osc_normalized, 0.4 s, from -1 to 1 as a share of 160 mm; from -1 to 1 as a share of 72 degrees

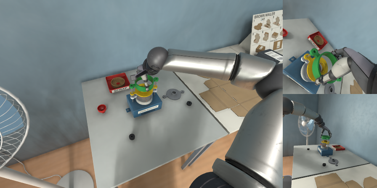R 531 -206 174, 0 -1 -100, 100 -2 0, 81, tips 12 -9 103, 18 84 105, 3 84 106, -10 82 102. Base. Head -22 48. Camera 124 -32 581, 62 -26 -74, -38 -92 0

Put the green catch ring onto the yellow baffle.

[0.002, -0.002, -0.162, 0.000, 0.000, 0.000, -0.66, 0.007, -0.005, 0.006, 0.000, 0.000, 0.000, 0.000, 0.000, 0.000, 0.000, 0.000, 0.000, 0.000, 0.000, 0.000, 0.000, 0.000]
